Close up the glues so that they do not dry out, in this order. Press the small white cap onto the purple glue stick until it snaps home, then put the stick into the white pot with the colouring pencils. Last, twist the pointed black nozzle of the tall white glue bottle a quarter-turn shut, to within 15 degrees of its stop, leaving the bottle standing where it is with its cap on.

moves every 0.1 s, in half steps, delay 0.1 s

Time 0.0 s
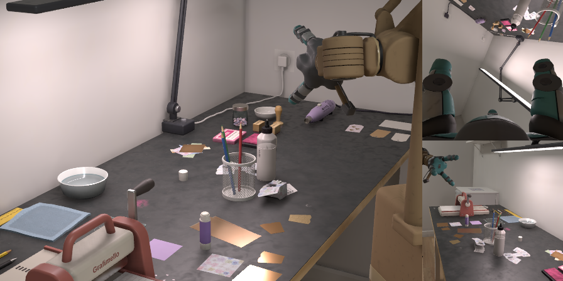C519 R554580602495529596400491498133t500420620i570540620m430540620e639503561

hold
R493502510498496499500t500504500i497498500m503498500
R480508526497490497500t500507500i494496500m506496500
R464514545495482491500t500510500i492495500m508495500
R451518561492476488500t500511499i491495499m509495499
R444520571491472487500t500511499i491495499m509495499
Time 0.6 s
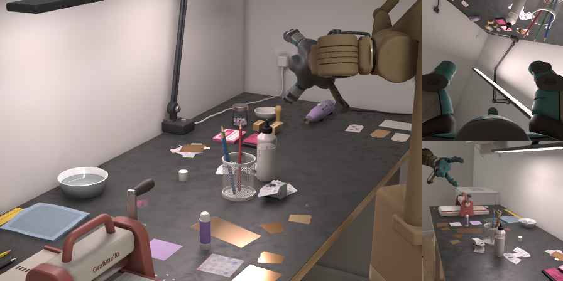C519 R547583611486533593401497486119t500430620i561535620m439535620e637503561

R439522578491470487500t500511499i491495499m509495499
R436522579489468486500t500511500i491495500m509495500
R434522578489468486500t500511500i490494500m510494500
R436522579488468488500t500511500i490494500m510494500
R435524581491468487500t500511500i490494500m510494500
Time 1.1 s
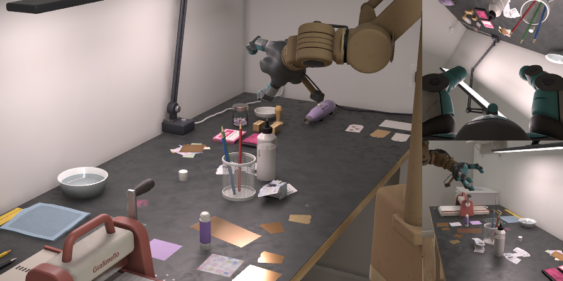C519 R530589632466545583409506460088t500447619i547527620m453527620e627503563

R435522581491468487500t500512500i490494500m510494500
R436522579489468486500t500512500i490494500m510494500
R438522580489468486500t500512500i490494500m510494500
R437522581491468487500t500511500i489494500m511494500
R435526581489468486500t500510500i489494500m511494500
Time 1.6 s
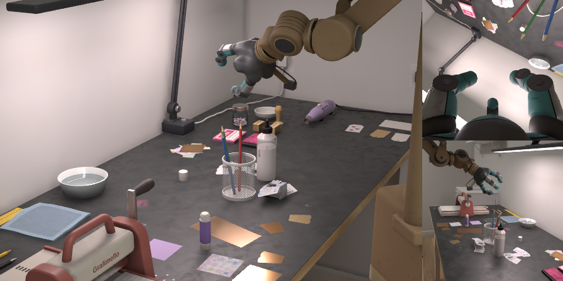C519 R513596653451557566425512435055t500464620i534520620m466519620e613507574

R434528578487470485500t500505500i495497500m505497500
R437538572488470483500t500504500i495497500m505497500
R440550565484472482500t500503499i496498498m504498498
R445566554481476478500t500508496i489494494m511494494
R452578540481480478500t500501500i498499499m502499499
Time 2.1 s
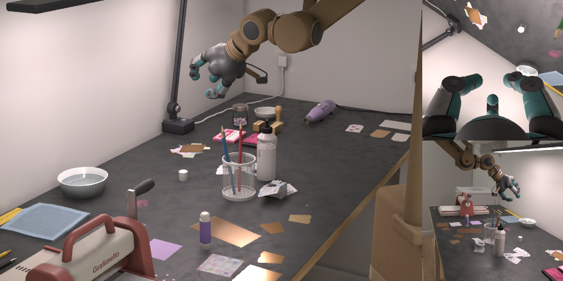C519 R497608671448573544446512417035t500472618i525514618m475514618e597517590

R460588521480486476500t500504498i494496497m506496497
R469594506480492476500t500506497i491495495m509495495
R477598496481496474500t500497501i503502502m497502502
R483600490481498474500t500495503
R486598487480500476500
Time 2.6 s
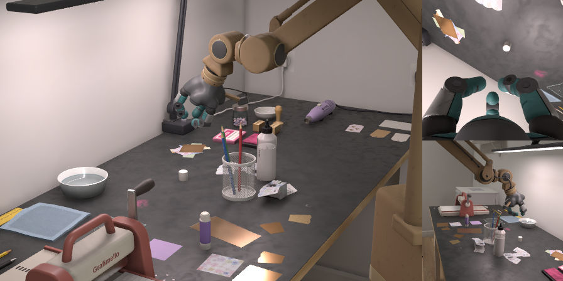C519 R489634673464589527455508411030t500473618i521512617m479512617e581534602

R487592485482500477500
R490578489485500480500i502501501m498501501
R491560491490500484500
R496536494493500490500
R497514497
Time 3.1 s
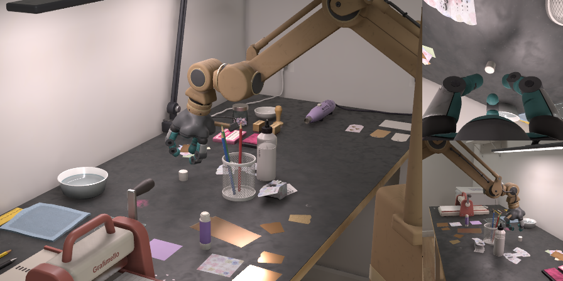C519 R486653670479596516456505410037t500471620i525515619m475515619e572549607

hold
hold
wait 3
R502496501
hold
hold
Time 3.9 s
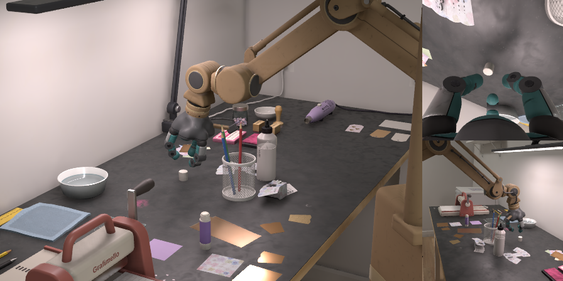C519 R486653670479597515456505410037t500471620i525515619m475515619e572549607

hold
R498502504494500493500t500502500i499499500m501499500
R495504511491500487500t500503499i498499499m502499499
R491508516487500481500t500507497i493496496m507496496
R490508517484500477500t500501500i499500500m501500500
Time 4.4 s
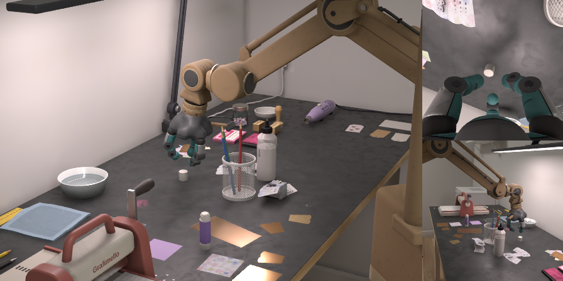C519 R485654672487599509456503410032t500474619i523513618m477513618e569555610

R493510516485500480500t500503498i496498498m504498498
R493512515488500483500t500497501i502501502m498501502
R497518507493500490500
R498526504497500497500
R500530500498500499500
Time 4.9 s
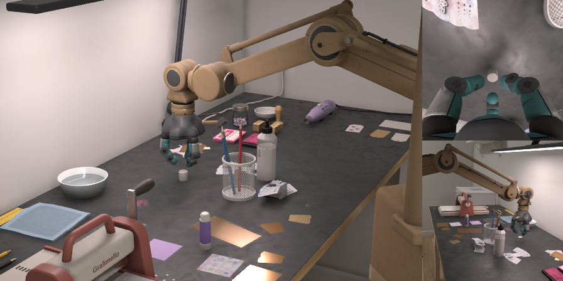C519 R483658675500600500456500410032t500473619i523513619m477513619e565570614

R500530500
R500528500
R500524500
R502514501
hold
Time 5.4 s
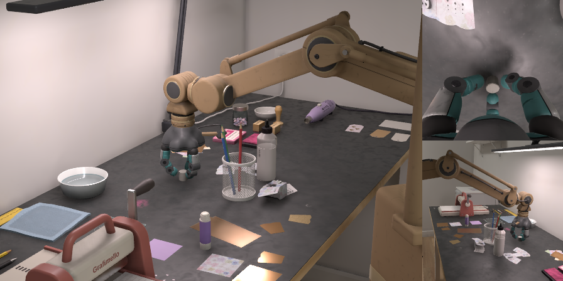C519 R483665675500600500456500410033t500473619i523513619m477513619e564575614

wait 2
Rt500502500i498499500m502499500
Rt500504500i496498500m504498500
hold
Rt500504500i496498500m504498500
Rt500504500i495497503m505497503
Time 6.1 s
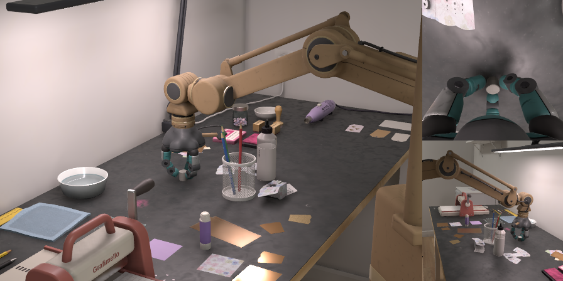C519 R483665675500600500456500410026t500477619i520512620m480512620e564575614

Rt500504500i495497503m505497503
Rt500504501i493496501m507496501
Rt500504500
Rt500504497i490494494m510494494
Rt500514489i478487481m522487481
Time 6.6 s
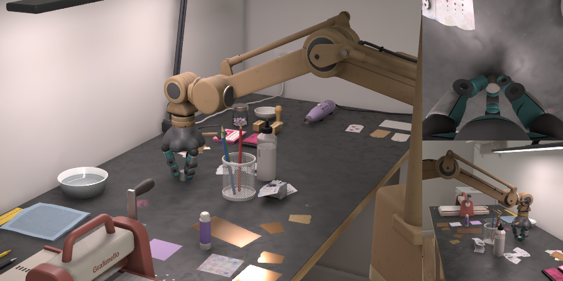C519 R483665675500600500456500410018t500480620i517510624m483510624e564575614

Rt500521481i469482465m531482465
Rt500522480i468482461m531482461
Rt500521482m531482463
Rt500520483
Rt500516487i471483469m527484471
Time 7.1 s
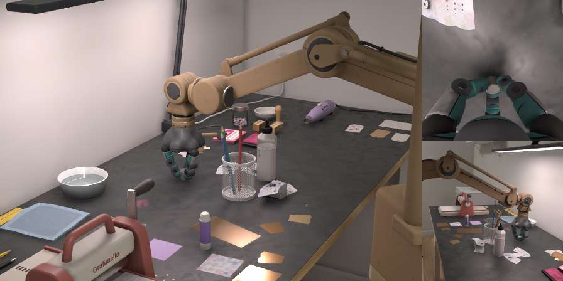C519 R483665675500600500456500410015t500482617i516509622m485509622e564575614

Rt500514490i475485475m523486477
hold
R501488494
R502470486500502504500
R505446474500502509500
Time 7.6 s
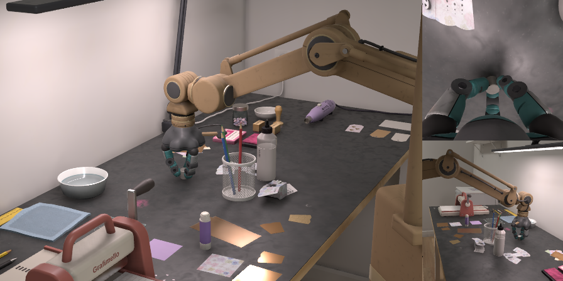C519 R483662674499600500456499410016t500482618i516509622m485509622e565571614

R509424465501502513500
R509410460500502515500
R508406458500504515500
R509406451500504515500
R510410443499504517500
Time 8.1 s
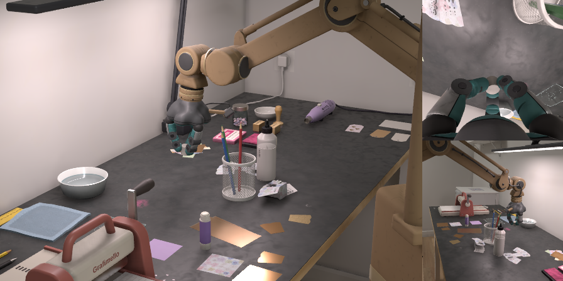C519 R486640663486599500454493412016t500482618i516509622m485509622e573545605

R515420432499504522500
R516436420498504523500
R519454408499506526500i473484473m525486476
R518472401498506528500t500516488i472483470m526485473
R520484397497506527500t500517487i471482468m527484471
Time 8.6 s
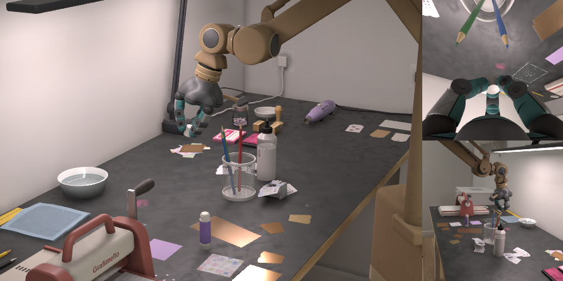C519 R490625641464593501452482414015t500482618i516509622m485509622e587523591

R520492397496504524500t500518486i470482466m528484469
R521500395489502519500t500520484i468481461m530483464
R521506395483502514500i468481461
R519512399475500506500i468481461m530483465
R518516405468496499500i468481461
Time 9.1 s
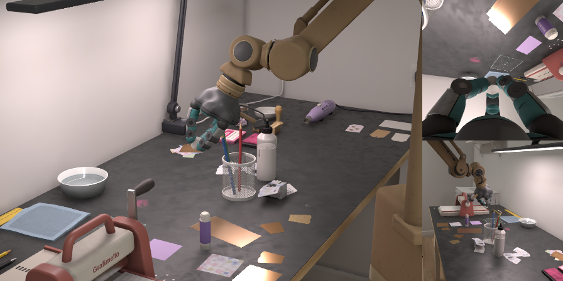C519 R496625613450586492454465419015t500482617i516509622m485509622e595515581

R517524409465492495500
R516536411463492494500
R514548416468494494500
R511560431474494495500
R510558448480494495500
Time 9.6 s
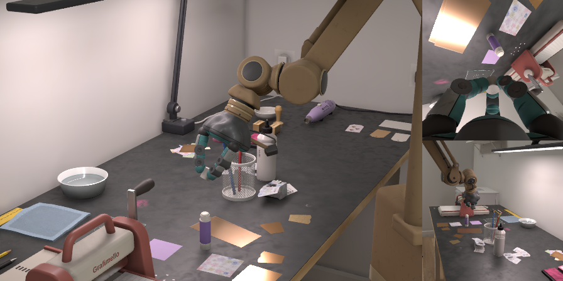C519 R500636591454582465456445429015t500482617i516509622m485509622e588519582

R506548463485496495500
R504532477
R502514490496498498500
hold
hold
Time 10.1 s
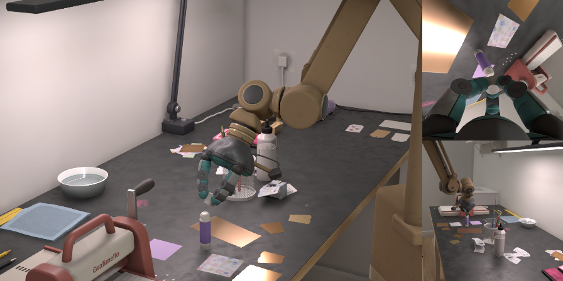C519 R501643585456580458456441433015t500482617i516509622m485509622e582524583

R499500502t501519484i468480460
hold
hold
R499500502
Rt501519485i468480460
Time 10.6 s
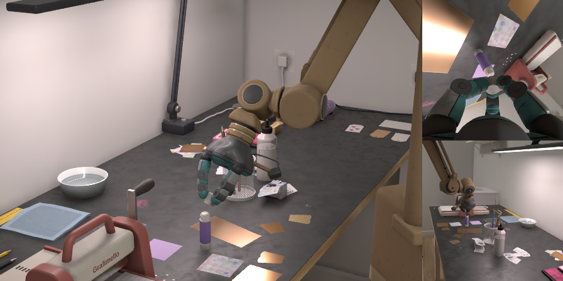C519 R501643585456580458456441433015t500482617i516509622m485509622e582524583

R500500500t501519485i468480460
Rt501519485i468480460
Rt501519485i468480460
R500502500t501519485i468480460
R499510497499500497500t501519485i468480460
R497516497500498496500t501519485i468480460
R497514497500498496500t501519485i468480459
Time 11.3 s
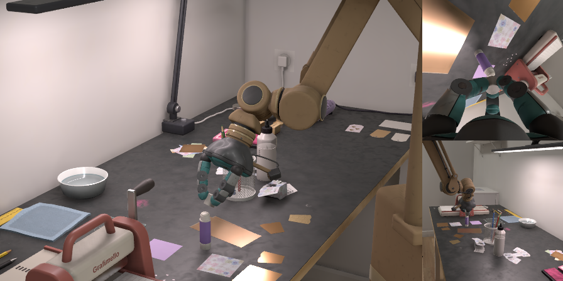C519 R501644585457580458455441433015t500482617i516509622m485509622e580525584

R497508497t501519485i468480459
R495502496t501519485i468480459
R494500493t501519485i468480459
R493500492t501519485i468480459
R493500492503500499500t501519485i468480459
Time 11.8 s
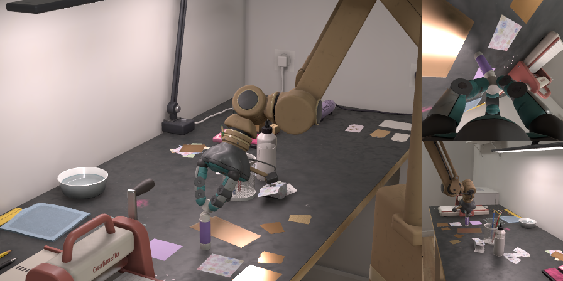C519 R499646584459581458455442432015t500482617i516509622m485509622e579526583

R494500493509500489500t501519485i468480459
R496500494518500480500t501519485i468480459
R495502496522500475500t501519485i468480459
R494502495525500474500t501519485i468480459
R494502495525500474500t501518486i468480459
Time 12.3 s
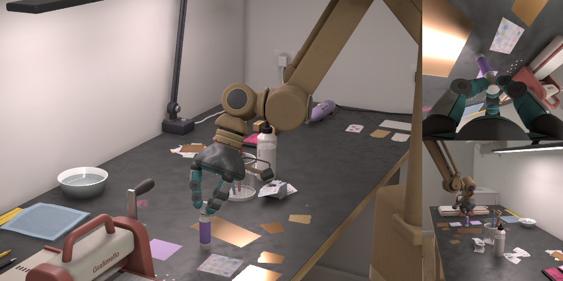C519 R498647582472591469448458426015t500482617i516509622m485509622e578525578

R496504494525500474500t501518486i468480459
R495506496525500474500t501519486i468480459
R495506496522500475500t501519486i468480459
R497506497514500484500t501519485i468480458
R499506497t501519485i468480459
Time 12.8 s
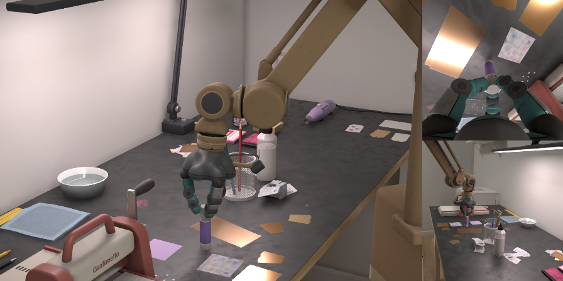C519 R496648581494599490442488420015t500482618i516509622m485509622e574527572

R502504501t501519485i468480459m530483466
Rt501519485i468480459
Rt501519485i468480458
Rt501519485i468480458
R500502500t501519485i468479458
R500508500t501519485i468479458
R500516500t501519485i468479458
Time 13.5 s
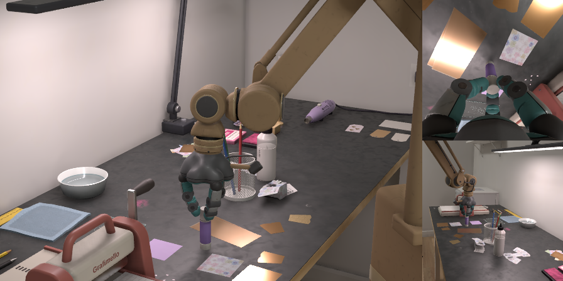C519 R496649581494599490442489420015t500482618i516509622m485509622e574528572

R500520500t501518486i468479459
R500524500t500520483i468482462m530482463
hold
hold
R498512499
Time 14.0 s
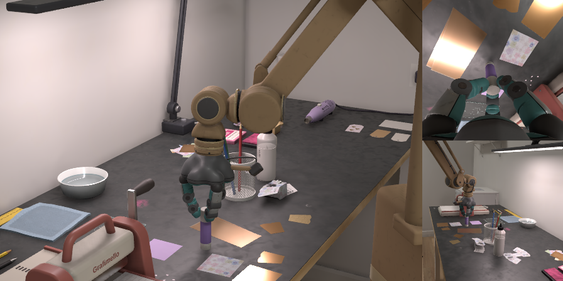C519 R497650581494599490442489420015t500482617i516509622m485508621e573528572

R498502499
R500494500
R500486500
R500478500
R500478500
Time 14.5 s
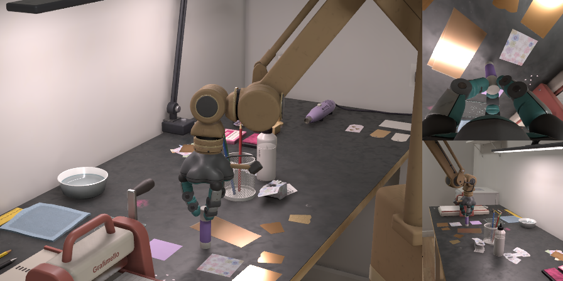C519 R496648581494599490442489420015t500482617i516509622m485508621e575527572

R500486500
hold
hold
hold
R506480511501508498500t500517487i472483470m527485472
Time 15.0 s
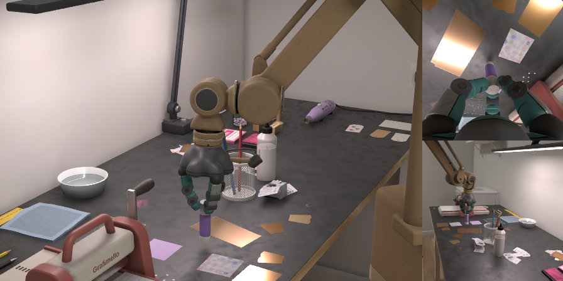C519 R496645581494599490442489420015t500482617i516509622m485508621e576526572

R510458522501514498500t500513491i476486478m522487480
R515436535501522498500t500510494i480488484m518489485
R516424542502528496500t500509495i482490487m516491488
R518418552500532496500t500508495i484491488m514492489
R521422560500534496500t500507496i485491490m513492491
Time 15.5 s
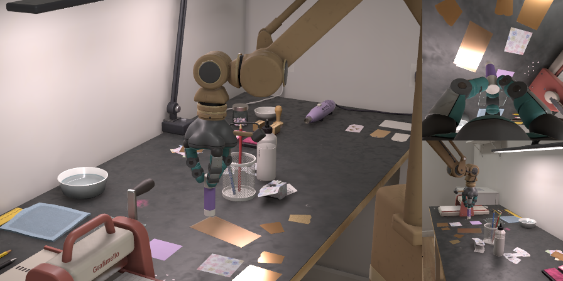C519 R500629591496600492426492434016t500481618i517510623m485509622e587518573

R525436571502536495500i486492491m512493492
R527450576502536495500t500506496i487492491m511493492
R528466583502536495500t500505498i489493493m509494494
R530480588502538495500
R531490591502538496500t500505497i489493493
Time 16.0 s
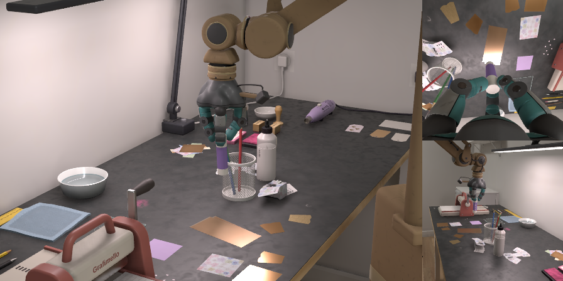C519 R507617612498600495407496462017t500480619i517510623m484509622e594514578

R533494594502536496500t500506496i490493493
R534498594501536494500
R533504594501534494500
R530514588502530495500
R529524581502526496500
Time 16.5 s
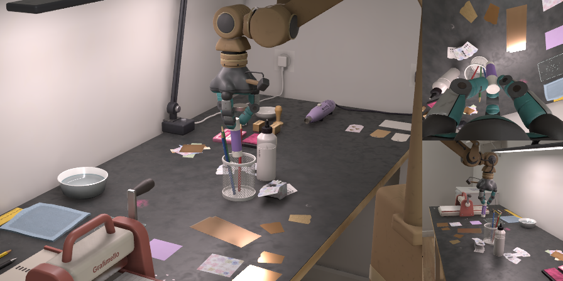C519 R515618637501600495400501493017t500481618i517510623m484509622e595517587

R522524563502520496500
R515518544501514498500
R508508521
R503502508
R500500500503500499500
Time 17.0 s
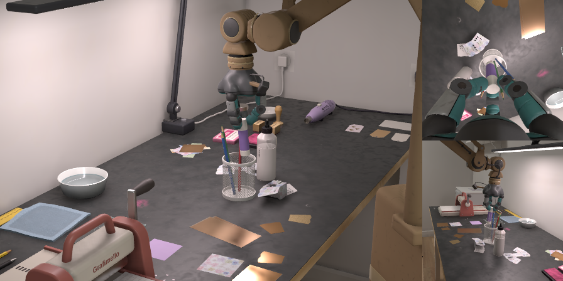C519 R519622647502600495400502504017t500481618i517510623m484509622e593520593

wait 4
R501498498
hold
hold
hold
R500522500
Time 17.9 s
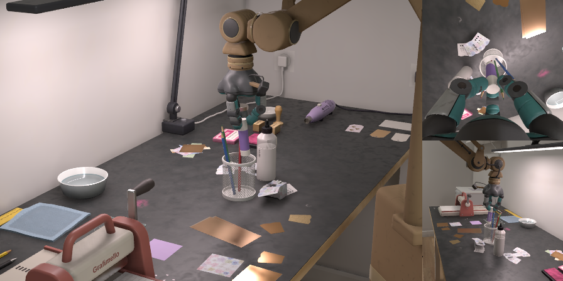C519 R519622647502600496400503504017t500481618i517510623m484509622e593520592

R499548502501498503500
R498564504
R499570502i490493494m509494494
R501562498
R501548498
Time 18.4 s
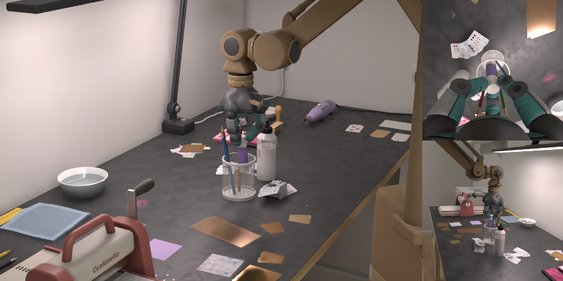C519 R519636647501600497400501503017t500481618i517510623m484509622e587526597

R501536498
R500532500t500505497i492495495m507495495
R500518500t500502499i497498498m502498498
Rt500499500i500500499m500500499
Ri501501497m499501497
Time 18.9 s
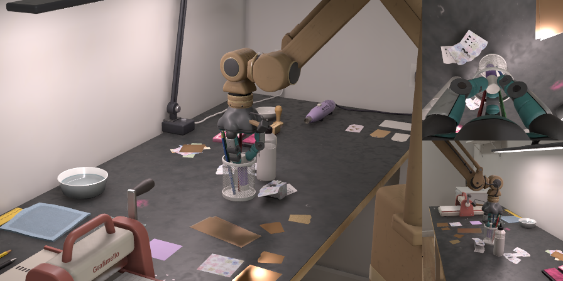C519 R518644647501600497400501503018t500480618i518510623m484509622e584529599

Rt500499500i502501497m499501497
R500500500t500499500m498501498
Rt500498500i503502499m497502499
hold
hold
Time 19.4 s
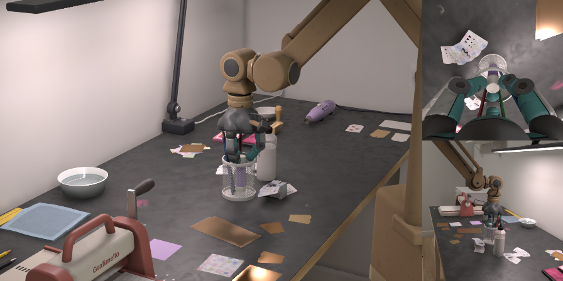C519 R519644647501600497400502503024t500478619i520512620m481511619e584529599

Rt500501499m499500500
hold
Rt500501500
hold
hold
R500478500
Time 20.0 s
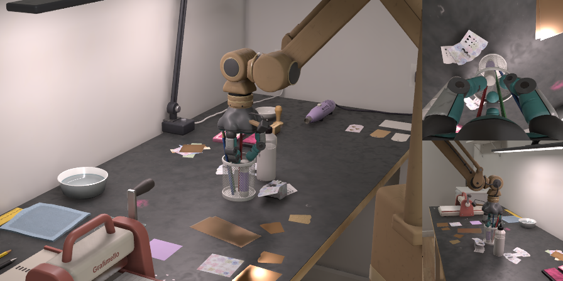C519 R519644647501600497400501503025t500478618i521512620m480511619e584529599

R500454500
R503432499t500499500m499501500
R502416501t500498501
R503406503502500501500
R508406510505500504500
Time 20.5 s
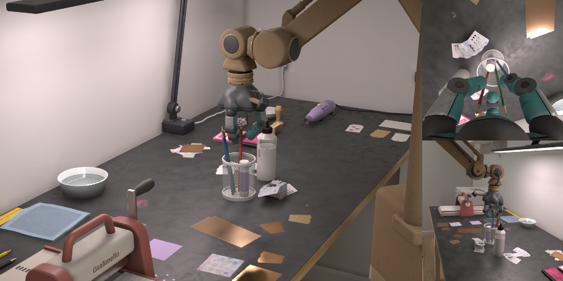C519 R519626647501600497400501503027t500477619i522512620m479512619e592521593

R526432529512500512500
R541464551521500521500t500499500i500500499
R550490564525500522500
R554502570522500519500
R554512570513500510500
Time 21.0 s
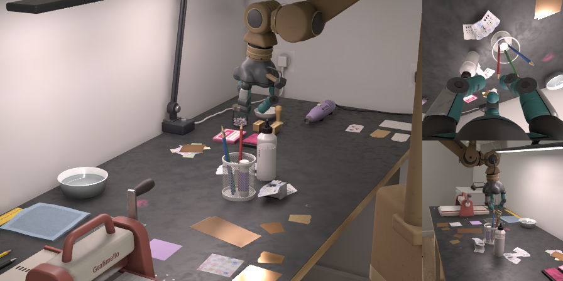C519 R529617661486598513401486502028t500476619i521512619m479512619e604514590

R551518567504502500500
R541518556498502495500
R530514540496500494500
R517506521498500495500
hold
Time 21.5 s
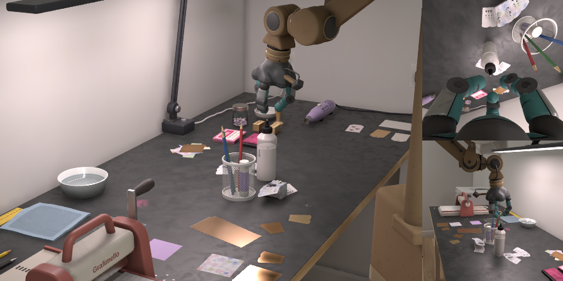C519 R538621673488598513401488502028t500476619i521512619m479512619e604516597

hold
hold
R499506502494500495500
R498514505489500491500
R495520506484500486500
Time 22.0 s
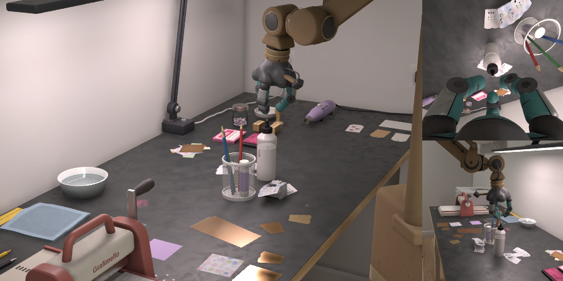C519 R538622674492599509400492503028t500476619i521512619m479512619e603518599

R496522505484500486500t500501500i499500500m501500500
R498524505489500491500t500504500i497498500m503498500
R498528504494500495500
R500528500t500501499i499499499m502499499
R501526498498500499500t500503498i495497497m505497497
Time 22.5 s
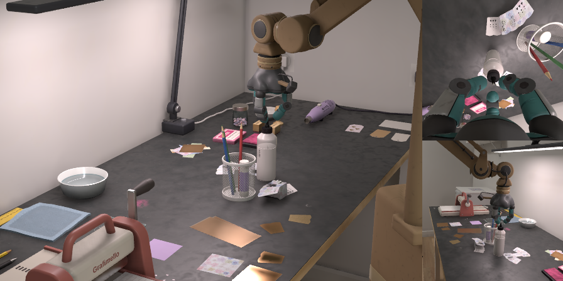C519 R537629675500600500400500503022t500479619i519511619m481511619e597524605

R501516498t500501500i498499500m501499500
Rt500501500i498499499m502499499
Rt500503499i497498498m504498498
Rt500499501i501501501m499500501
Rt500502501i499499505m502499504
Rt500502501i498499505m502499504
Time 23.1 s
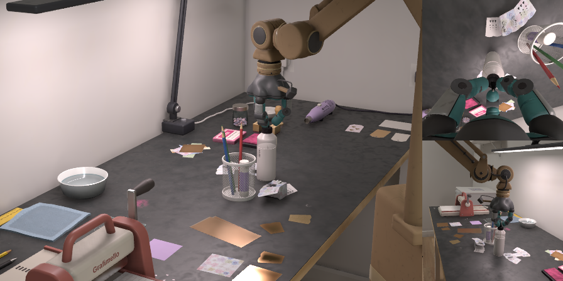C519 R537631675500600500400500503018t500480619i517510620m484509620e597525606

Rt500504501i495497502m504498502
Rt500504500
Rt500505500i495497498m504498499
Rt500506500
Rt500505500
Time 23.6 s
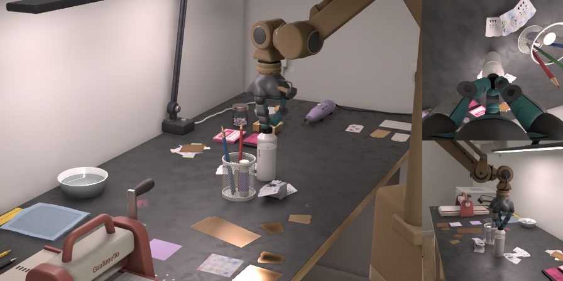C519 R537631675500600500400500503008t500487620i512507622m487507622e597525606

Rt500505498
Rt500505497
Rt500501500m498501501
Ri501501500m499500500
Rt500502499i497498499m504498498
Rt500505497i495497497m506496496
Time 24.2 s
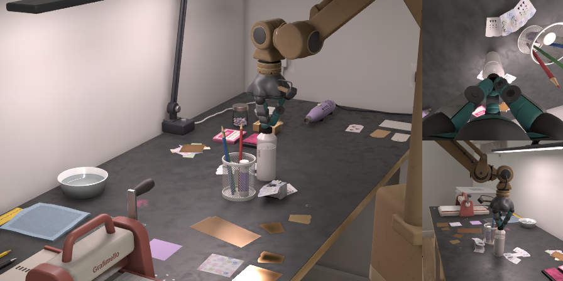C519 R537631675500600500400500503003t500491619i511506621m488507621e597525606

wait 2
R500502500t500507496i491495494m510494494
R500506500500502500500t500509494i487493491m513492491
R500506500500518500500t500507495i490494493m511494493
R500506500500540500500t500508495i489493492m513493491
R498506499500570500500t500509493i487493490m514492489
R499506497500592500500t500511492i485492488m515491488
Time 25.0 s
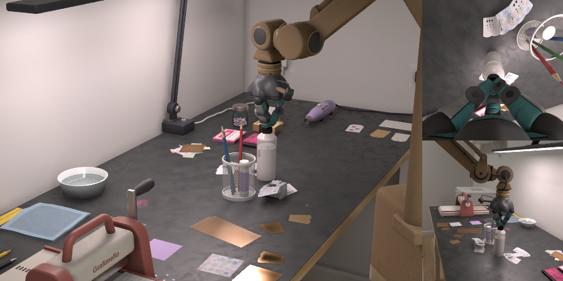C519 R537632675500600500403500524000t500492618i510506620m489506621e597525606

R499506497500602500500
R498504499498606499500
R498504499498606499500t500510493
R498504499500602500500
R500504500500592500500
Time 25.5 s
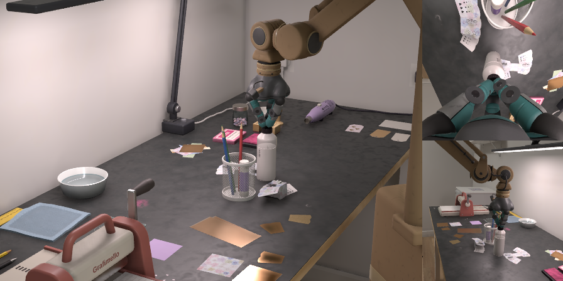C519 R537632674500600500461500592000t500493618i510506620m489506621e596525606

R500506500500582500500
R500506500500564500500
R500504500500544500500
R500506500498524499500
hold
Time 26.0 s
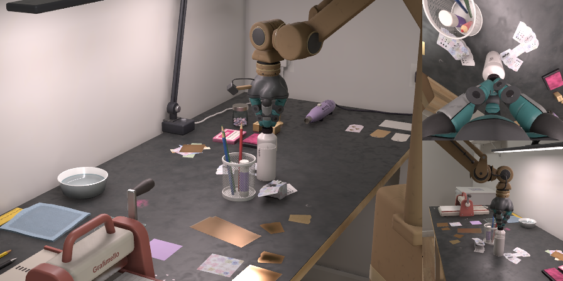C519 R537632674500600501519499598000t500493618i510506620m489506621e596525606

hold
R500500500t500507495i489493492m512493492
R500496500t500503498i496498497m504498497
Rt500499500i501500500m500500499
R503494499501500503500m500500499
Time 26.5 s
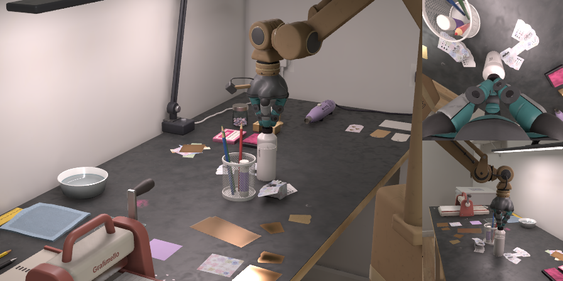C519 R537631675500600500520500598001t500492618i510506620m488507621e596525606

R503476499505500504500m500500498
R503452499509500509500t500500499i501501501m499501496
R505436494518500514500t500497499i504502502m496502496
R509434489524500520500t500489502i508504504m492505499
R514444482529500524500t500487501i510506500m488507501
